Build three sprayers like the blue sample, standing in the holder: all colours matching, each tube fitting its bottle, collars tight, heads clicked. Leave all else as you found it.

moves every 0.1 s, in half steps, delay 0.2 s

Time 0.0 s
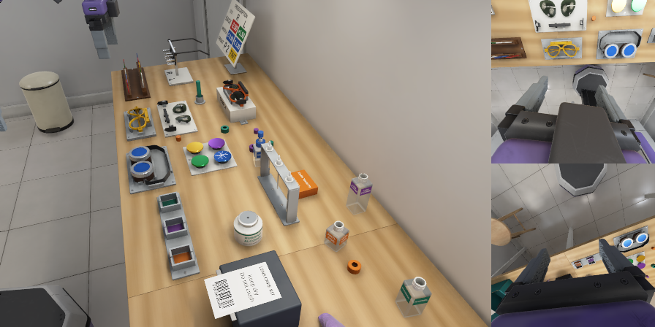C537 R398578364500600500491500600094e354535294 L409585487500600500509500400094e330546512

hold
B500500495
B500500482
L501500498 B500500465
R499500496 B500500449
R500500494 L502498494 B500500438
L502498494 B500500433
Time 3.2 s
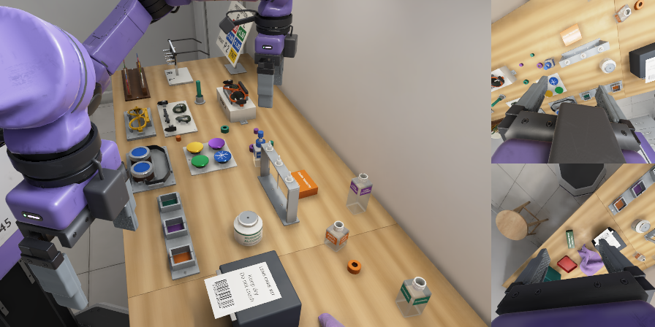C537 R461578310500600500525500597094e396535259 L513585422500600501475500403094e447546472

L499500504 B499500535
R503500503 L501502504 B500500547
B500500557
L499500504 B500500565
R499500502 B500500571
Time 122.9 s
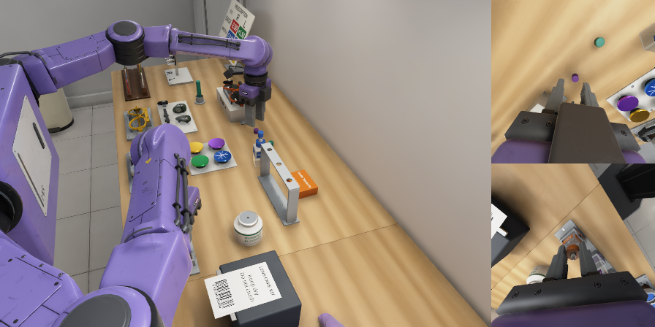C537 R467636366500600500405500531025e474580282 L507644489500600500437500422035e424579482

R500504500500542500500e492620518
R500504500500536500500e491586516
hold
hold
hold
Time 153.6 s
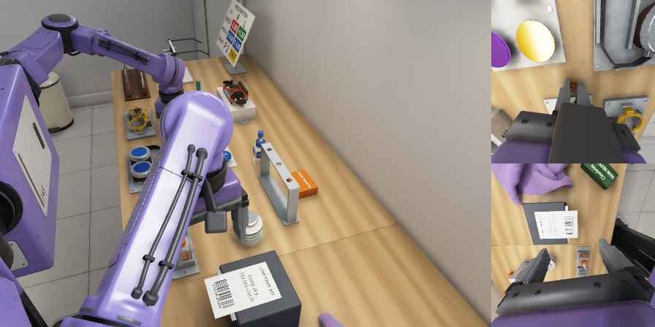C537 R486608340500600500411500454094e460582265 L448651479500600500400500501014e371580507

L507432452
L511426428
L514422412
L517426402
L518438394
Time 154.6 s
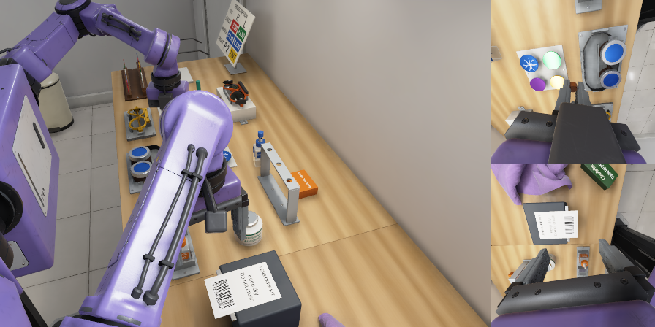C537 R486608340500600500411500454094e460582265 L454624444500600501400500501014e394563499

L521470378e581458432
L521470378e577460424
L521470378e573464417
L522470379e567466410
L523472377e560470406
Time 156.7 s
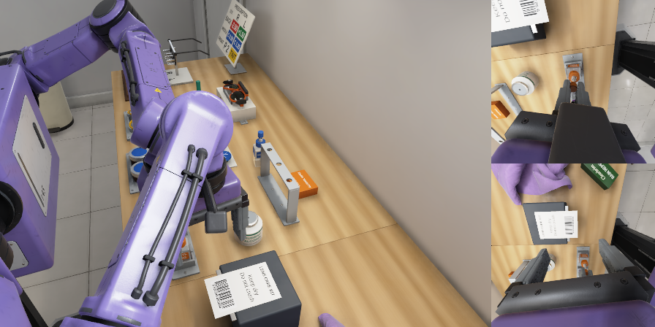C537 R486608340500600500411500454094e460582265 L467626366500600500400500501014e434555442

L500504500
L497508501
L496514501
L497518501
L498516499
L500512500
hold
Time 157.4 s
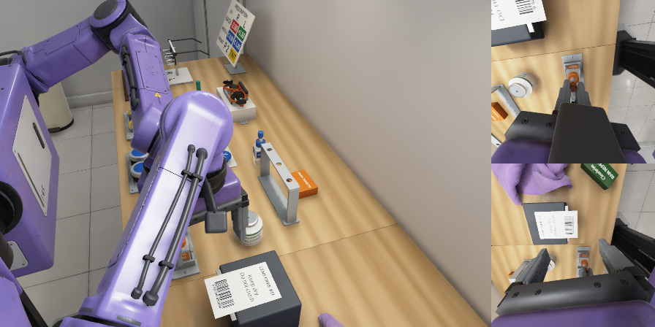C537 R486608340500600500411500454094e460582265 L467629367500600500400500501014e435556442

L499506502502500501511
L499502502
L499496502
L500474500
L498460499
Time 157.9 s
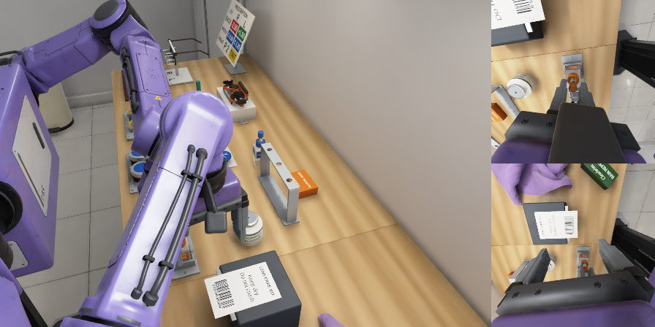C537 R486609340500600500411500454094e460582265 L467629367500600501400500501025e435556442

L498466499
L499484497500502500475
L501502498
L501510498
L500514500
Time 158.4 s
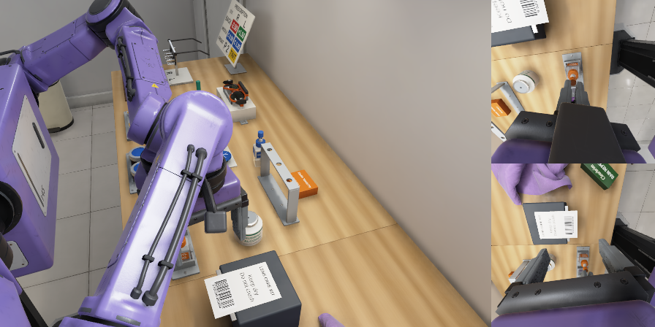C537 R486608340500600500411500454094e460582265 L467624366500600500400500501000e434553442

L500516500
L499516502e507516504
L500518500e507516504
L499520502e505514504
L500524500
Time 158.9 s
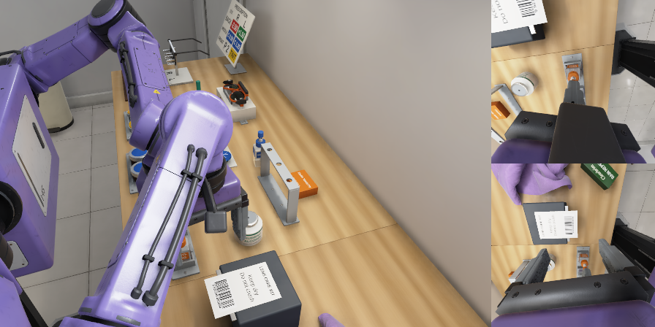C537 R486608340500600500411500454094e460582265 L467627366500600500400500501000e435555442

L500522500499500502500
hold
hold
L500508500
L499494502
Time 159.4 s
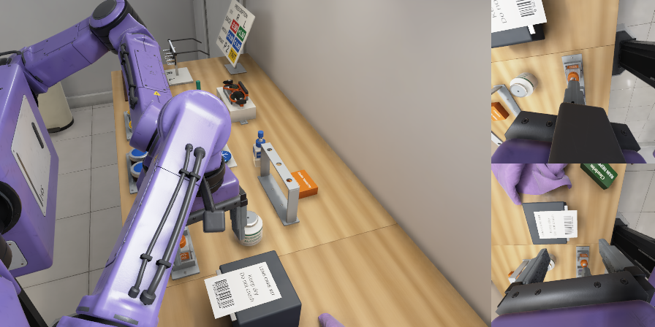C537 R485608340500600500411500454094e460582265 L467627366500600500400500501000e435556442

L501484504500502500500
L501470511500508500500
L501452528500520500500
L504438547500534500540
L507434570500550500540e485496567
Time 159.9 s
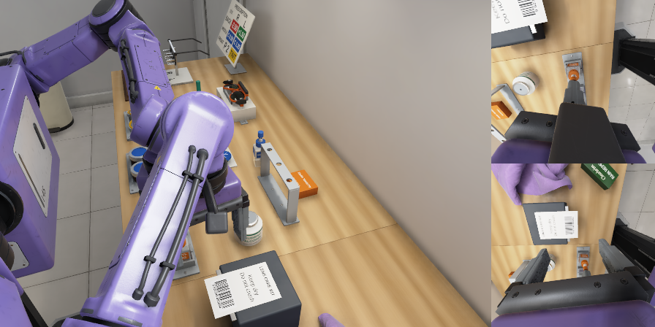C537 R486608340500600500411500454094e460582265 L467623368500600500400500507000e434554444

L508436585500560500540e484506577
L510444594500566500540e482516580
L510454594500568500540e480518575
L509468576502556501519e483518558
L506478552502540501500
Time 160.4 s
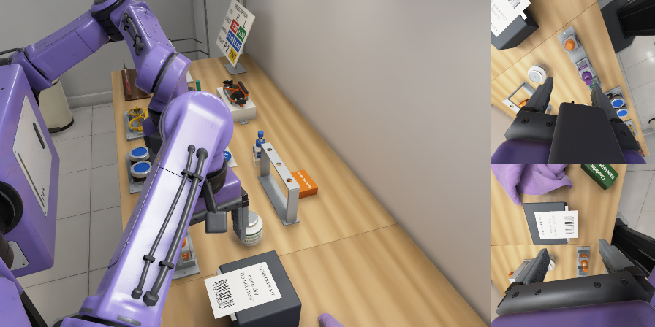C537 R486608340500600500411500454094e460582265 L469608389500600499416501555094e429555461

L503488528502520501500
L501496511
hold
hold
L490504492500500500460
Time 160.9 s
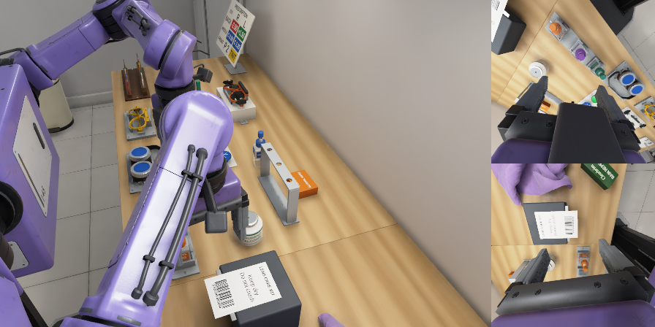C537 R486608340500600500411500454094e460582265 L470606394500600500424500565094e428556466

L478508482500500500460
L461518471500500500465
L453528464
L459542470e511514493
L473552481e513526498
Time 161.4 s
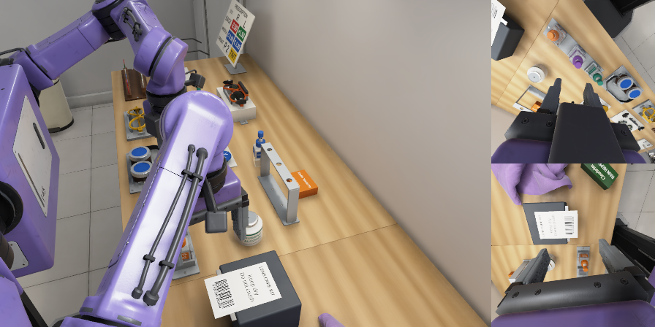C537 R486608340500600500411500454094e460582265 L464609389500600500424500565045e428556465

L488562492e514534502
L495564496e514536502
L500560500
L498550499
L500534500
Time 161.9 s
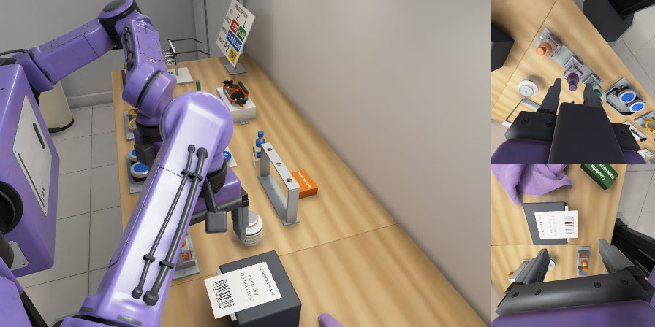C537 R486608340500600500411500454094e460582265 L461622386500600500424500565045e431563465

L500520500
hold
L500504500500500500460
L500500500500500500460
L500500500500500500460
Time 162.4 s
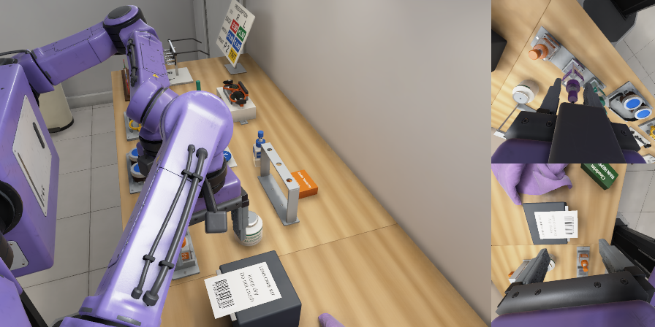C537 R486608340500600500411500454094e460582265 L461627386500600500424500565040e432565465

hold
L500500500500504500500
L500500500500526500500
L500500500500554500500e507532504
L500500500500588500500
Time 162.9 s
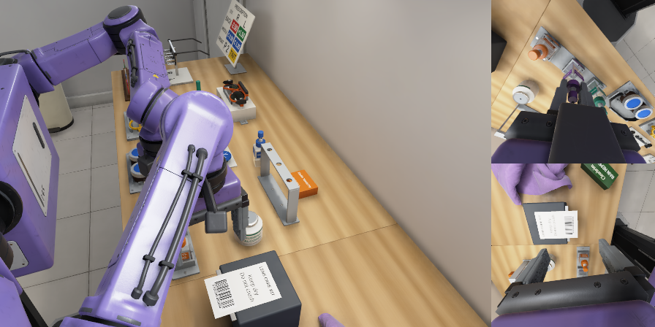C537 R486608340500600500411500454094e460582265 L461627386500600500427500568025e432565465

L499500502500608500500
L499500502498606499500e507548504
L497500501500586500500
L497500501500554500500
L497502501500526500500
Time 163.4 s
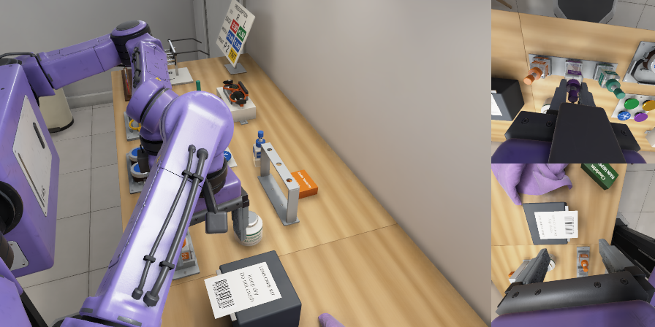C537 R486609340500600500411500454094e460582265 L461627386500600500495500600025e434575466

hold
hold
hold
L500502500500500500520
hold
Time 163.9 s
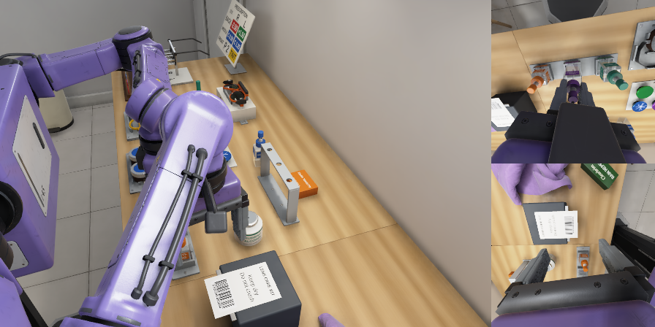C537 R486608340500600500411500454094e460582265 L460627386500600500501500600025e434576466

hold
hold
L500494500
L500484500
L499466504e498486499
L498448508
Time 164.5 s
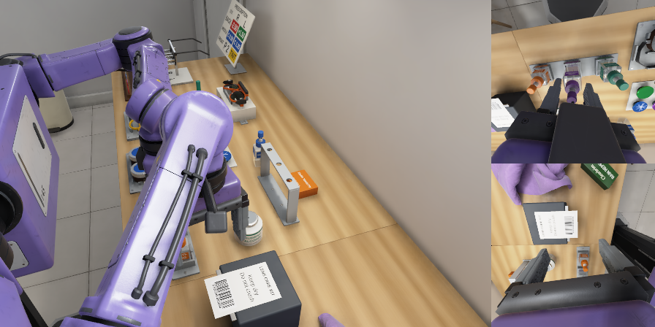C537 R486608340500600500411500454094e460582265 L461626386500600500501500600045e434576466

L495438522
L491436541
L486442563500500500540
L480446580500500500540e452474562
L479452590502500501529e446482569
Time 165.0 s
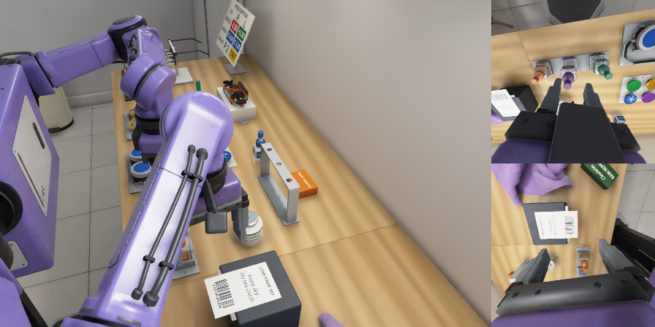C537 R486609340500600500411500454094e460582265 L459615391500600500501500600050e429568472

L477456596e440486569
L477462596e436492568
L475468595
L480474582
L486482563
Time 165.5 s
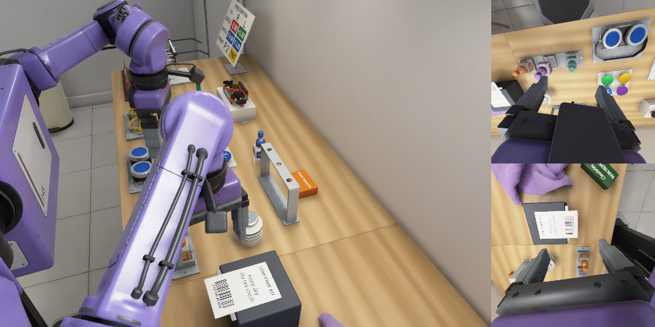C537 R486609340500600500411500454094e460582265 L454604414500600500501500600094e415566487

L492490537
L496496518
hold
hold
hold
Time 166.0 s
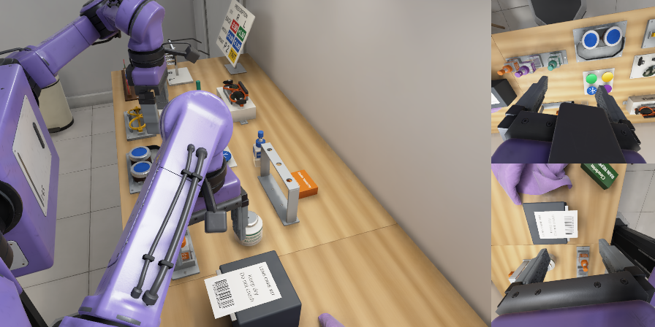C537 R486608340500600500411500454094e460582265 L452601423500600500501500600094e408565492

hold
hold
hold
hold
hold
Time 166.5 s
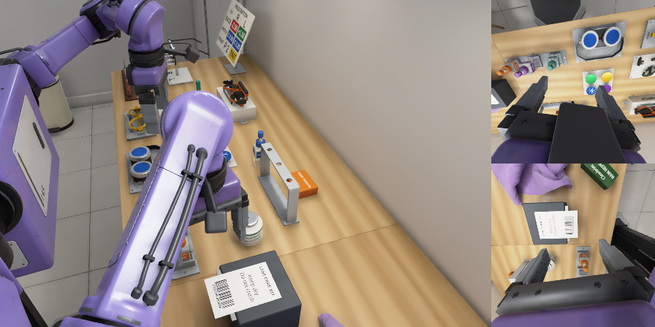C537 R486608340500600500411500454094e460582265 L452601423500600500501500600094e408565492

hold
hold
hold
hold
hold
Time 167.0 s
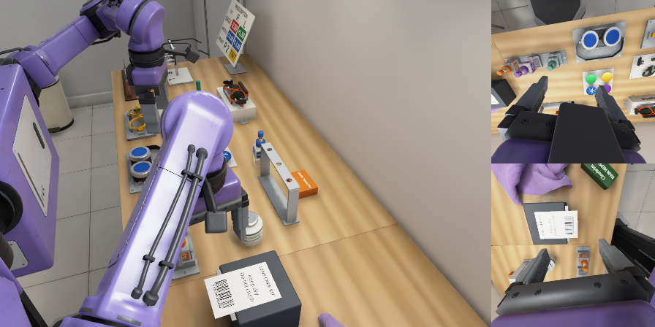C537 R486608340500600500411500454094e460582265 L452601423500600500501500600094e408565492

done
